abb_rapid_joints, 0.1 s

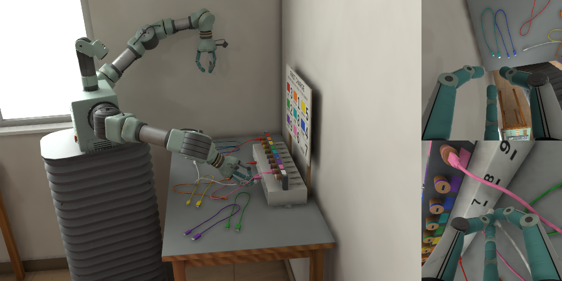R joints 84 52 -118 119 41 -91 -40, 563 -329 51, 75 -27 -60, -56 21 -80, 4, tips 0 -2 143, 14 4 145, -13 4 145. L joints 129 10 -132 43 -84 122 -110, 600 176 407, 0 0 -100, 0 -100 0, 30, tips 0 23 147, 20 -11 147, -20 -11 147. Torso joints 324. Camera -118 -1737 902, 32 86 -39, 93 -37 -7
T_ROB_R: MoveAbsJ [84.2,52.2,-118.4,119.2,40.8,-91.3,-39.5], vmax, fine, tool0;
T_ROB_R: g_MoveTo 4.0;
T_ROB_R: Set_thumb [0.0,-2.2,143.4];
T_ROB_R: Set_index [13.5,4.5,144.8];
T_ROB_R: Set_middle [-12.8,4.3,145.1];
T_ROB_L: MoveAbsJ [129.1,10.4,-132.1,43.5,-83.5,122.1,-110.1], vmax, fine, tool0;
T_ROB_L: g_MoveTo 29.6;
T_ROB_L: Set_thumb [0.0,22.8,146.9];
T_ROB_L: Set_index [19.6,-11.3,146.7];
T_ROB_L: Set_middle [-19.9,-11.5,146.6];
Set_torso [323.9];

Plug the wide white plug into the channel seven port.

T_ROB_R: MoveAbsJ [83.5,51.5,-119.0,117.1,39.1,-89.2,-39.6], vmax, fine, tool0;
T_ROB_R: g_MoveTo 0.0;
T_ROB_R: Set_thumb [0.0,5.0,139.5];
T_ROB_R: Set_index [-2.5,-1.6,137.0];
T_ROB_R: Set_middle [3.2,-1.7,137.1];
T_ROB_L: MoveAbsJ [129.1,10.5,-132.0,43.8,-83.5,121.9,-109.8], vmax, fine, tool0;
T_ROB_L: g_MoveTo 30.5;
T_ROB_L: Set_thumb [0.0,23.0,146.5];
T_ROB_L: Set_index [20.2,-11.8,146.7];
T_ROB_L: Set_middle [-20.1,-11.8,146.7];
Set_torso [324.7];
